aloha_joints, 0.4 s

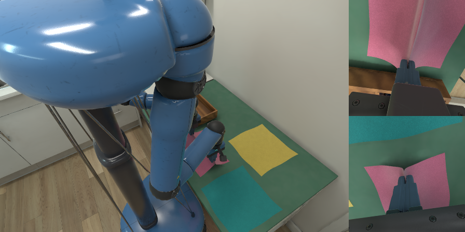R joints -22 -23 113 0 -90 -67, 278 -139 61, 0 0 -100, -100 2 0, 2. L joints -37 -16 108 0 -92 -54, 283 61 61, 0 0 -100, -100 2 0, 2. Torso joints 774. Base. Camera -97 -540 920, 30 63 -71, 87 -49 -7
[-0.654, -0.279, 1.888, -0.003, -1.605, -0.939, 0.02, -0.375, -0.397, 1.975, -0.005, -1.577, -1.171, 0.02, 0.774, 0.000, 0.000, 0.000]

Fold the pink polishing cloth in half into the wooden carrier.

[-0.654, -0.280, 1.991, -0.003, -1.710, -0.939, 0.02, -0.376, -0.400, 2.081, -0.005, -1.681, -1.171, 0.02, 0.774, 0.000, 0.000, 0.000]
